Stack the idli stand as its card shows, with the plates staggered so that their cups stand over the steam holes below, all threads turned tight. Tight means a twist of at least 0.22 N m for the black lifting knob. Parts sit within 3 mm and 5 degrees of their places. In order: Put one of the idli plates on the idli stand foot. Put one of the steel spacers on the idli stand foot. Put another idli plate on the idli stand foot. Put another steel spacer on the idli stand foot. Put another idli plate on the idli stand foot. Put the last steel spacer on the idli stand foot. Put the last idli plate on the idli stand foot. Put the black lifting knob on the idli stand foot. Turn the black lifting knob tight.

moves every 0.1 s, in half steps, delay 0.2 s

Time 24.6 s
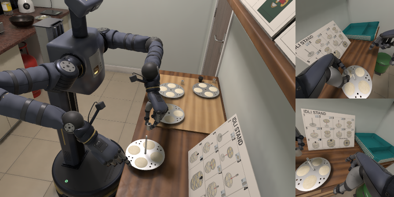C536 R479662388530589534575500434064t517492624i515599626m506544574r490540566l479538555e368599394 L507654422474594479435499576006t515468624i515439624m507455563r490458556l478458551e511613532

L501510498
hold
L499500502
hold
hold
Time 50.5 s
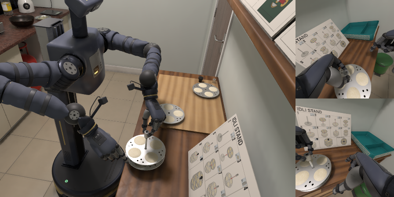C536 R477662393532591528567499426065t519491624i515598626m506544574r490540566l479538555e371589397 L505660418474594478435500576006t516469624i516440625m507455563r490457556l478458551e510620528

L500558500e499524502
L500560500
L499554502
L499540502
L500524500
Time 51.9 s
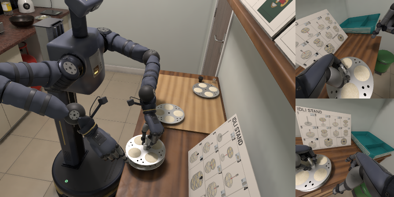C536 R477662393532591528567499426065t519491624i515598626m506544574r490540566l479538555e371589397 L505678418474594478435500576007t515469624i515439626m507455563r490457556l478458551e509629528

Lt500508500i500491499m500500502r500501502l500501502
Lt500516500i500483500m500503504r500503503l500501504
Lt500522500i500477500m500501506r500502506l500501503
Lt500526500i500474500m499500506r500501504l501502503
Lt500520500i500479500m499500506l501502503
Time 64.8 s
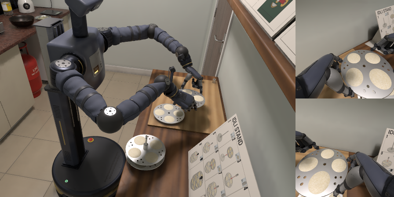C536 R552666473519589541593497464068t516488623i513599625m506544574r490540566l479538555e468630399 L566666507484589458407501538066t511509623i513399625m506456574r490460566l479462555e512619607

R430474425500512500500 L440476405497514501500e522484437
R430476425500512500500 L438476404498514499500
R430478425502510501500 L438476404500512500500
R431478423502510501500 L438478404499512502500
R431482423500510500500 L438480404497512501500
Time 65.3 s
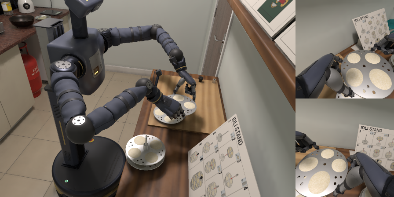C536 R534661451524589538589496454068t516488623i513599625m506544574r490540566l479538555e446627384 L551661484480589460412501547066t511509623i513399625m506456574r490460566l479462555e517615593

R430486425500510500500e390476479 L438486404498512499500e510488420
R430488425500510500500 L435488405500512500500e507488414
R430490425500510500500 L435490405500512500500e502492414
R431494423500510500500 L434494404497512501500e498496414
R432496421500508500500 L434494404497510501500
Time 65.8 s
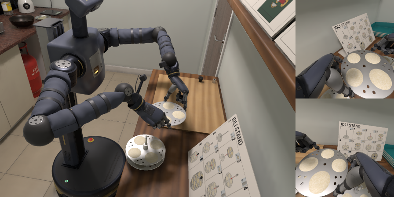C536 R516657430527589536584497445068t516488623i513599625m506544574r490540566l479538555e417622377 L536657461475589463417501556066t511509623i513399625m506456574r490460566l479462555e520613573

R435498423501506498500 L434498409
R443500430 L436500417498504499500
R453506441 L445504430
R469520463 L461518452e488508452
R486532484 L478532473e493514470
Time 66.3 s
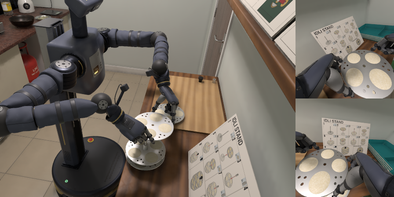C536 R499657409530589535580497440068t516488623i513599625m506544574r490540566l479538555e387617382 L521657438473589464421501561066t511509623i513399625m506456574r490460566l479462555e519613552

R496530498 L488532488e496512485
R502522505 L492524494499500502500e498510495
L493510496e499506497
R501502507 Le499504497
hold
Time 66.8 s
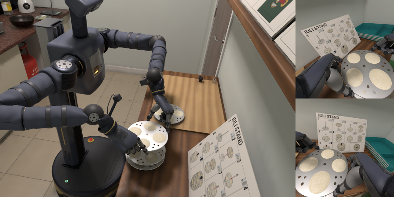C536 R494663403530589535580497440068t516488623i513599625m506544574r490540566l479538555e381616384 L517663432473589464421501561066t511509623i513399625m506456574r490460566l479462555e517615545

hold
R501500507 L493498496
R501502507 L493502496
R501504507 L493506496
R501504507 L493506496
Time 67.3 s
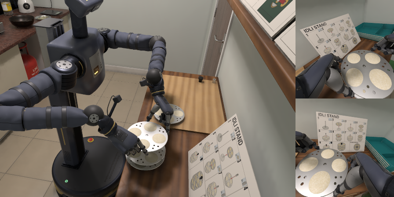C536 R494664403530589535580497440068t516488623i513599625m506544574r490540566l479538555e381616384 L516664432473589464421501561066t511509623i513399625m506456574r490460566l479462555e517616545

hold
R502500505
hold
hold
R504514506 L493514496
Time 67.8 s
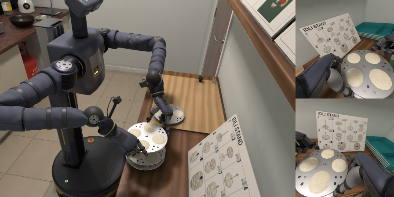C536 R494665403530589535580497440068t516488623i513599625m506544574r490540566l479538555e381616384 L516665432473589464421501561066t511509623i513399625m506456574r490460566l479462555e517616545

R504532506 L493532496
R501544507500498500500e509500496 L493546496e499542497
R502546505 L493546496e498552499
R504534506 L493534496e497544501
R502520505 L495520497e497524496
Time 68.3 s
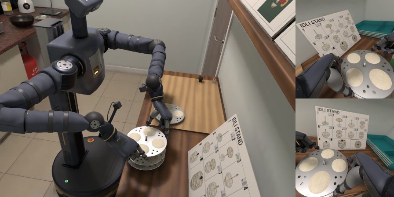C536 R494673403529589535580497440068t516488623i513599625m506544574r490540566l479538555e382616384 L516673432473589464421501561066t511509623i513399625m506456574r490460566l479462555e517621545

R498506504 L496508498e499508502
R497500501 L499502502
R494498495 L503498508
R490498488 L507498513
R486498484 L512498517
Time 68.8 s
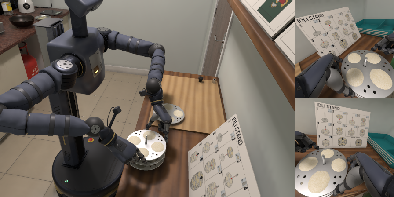C536 R493677402529589535580497440068t518489623i514599625m506544574r490540566l479538555e383615383 L517677432473589464421501562066t513509623i514399625m506456574r490460566l479462555e517627546

R486498484 L514500521
R490498488 L509500513
hold
hold
R492492494 L508476511t499496501i500502500l500499503
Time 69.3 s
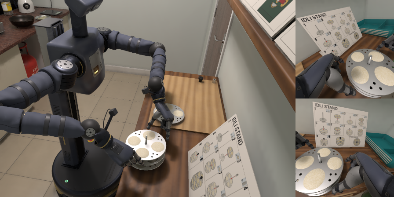C536 R490676399529589535580497440065t521491624i515598626m506544574r490540566l479538555e379614385 L519677436473589464421501562064t516508624i515401625m506456574r490460566l479462555e518627549

R482480487500504500500 L516454521t499488501i500510500l500498505
R470464480499512502500 L527450536t499487500i500512500
R461452480497518505500 L531466549500496500500t499489500i500511500
R460452482499520506500 L545486567500490500500t500491500i500511500l500500501e510486565
R465458485499518506500 L557502584497484501500t500499500i500501500e508494578
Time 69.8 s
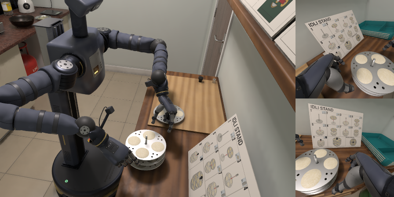C536 R486671395530589533577497436065t521491624i515598626m506544574r490540566l479538555e375612388 L523669441473589464421501561047t516496625i515411626m506456574r490460566l479461559e519623554

R473468487 L563508594497478501500t500489499i500510499m500500499r500500499l500500499
R482478491 L562510596497472501500t500499500i500503500m500500501r499500500l500501500
R491488496500500500500 L561510593497468501500t500497500i500504500m500500501l500501500
R496496498 L559510592498466499500t500496500i500506500m500500501l501500500e490508578
L561510593498466499500t501481497i502519496m500500497r500500498l500499498e488506570
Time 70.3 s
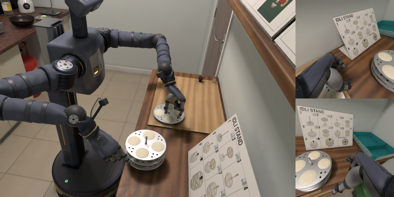C536 R478662392531591529570499428065t521491624i515598626m506544574r490540566l479538555e366609393 L539669464480588457411502545033t515487624i515422625m506456574r490460566l479461559e521623574

L561510593497466501500t500499500i500502500m500500499r501500500l500499500e485508566
L561510593497466501500t499503500i499493500e483510561
L561510593498466499500t499508501e481506560
L559510592498466499500m500500501r500500501e480508553
L559510592498466499500e480506548
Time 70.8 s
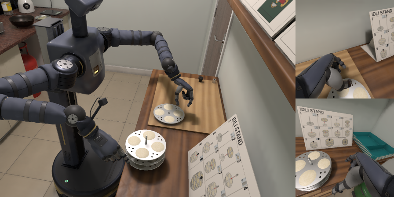C536 R478662392531591529570499428065t521491624i515598626m506544574r490540566l479538555e366608394 L556672489495587451401503514028t515483624i515425625m506456574r490460566l478461559e517626594

L562508591497466501500e480504544
L561510593497466501500e480508541
L562508591496466498500e481504538
L561512593498466499500
L560510590498466499500
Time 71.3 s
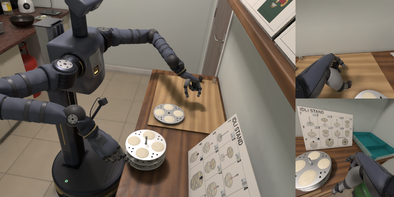C536 R478662392531591529570499429065t521491624i515598626m506544574r490540566l479538555e366608394 L572674513511586450401502483030t515484624i515421625m506456574r490460566l478460560e512627607

L560508590497466501500
L559510592497466501500e490500515
L562508591496466498500e492498512
L562508591498466499500
L560510590498466499500
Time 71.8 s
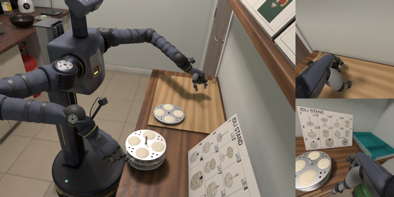C536 R478662392531591529570499429065t521491624i515598626m506544574r490540566l479538555e366609394 L589677538526584453412502453030t515484624i515421625m506456574r490460566l478460560e508629614

L560510590498466499500
L560510590498468499500e506502492
L561510588498472499500e507498490
L563508589498478499500
L562508591498486499500
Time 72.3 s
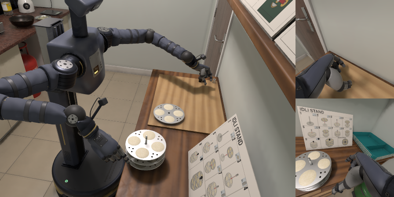C536 R478662392531591529570499429065t521491624i515598626m506544574r490540566l479538555e366608394 L606679562539583461429501429030t515484624i515421625m506456574r490460566l478460560e507630614

L560510590500492500500
L554518580
L544526564501498498500
L530528539
L513526518
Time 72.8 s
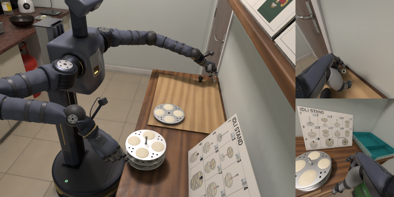C536 R478662392531591529570499428065t521491624i515598626m506544574r490540566l479538555e366608394 L622683585543583464436500423030t515484624i515421625m506456574r490460566l478460560e510632610

R500500500 L504518504
L501506503
L500500500500500500500
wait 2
L498510499t500494500i500504500
L496522500t500487500i500512500e501502498
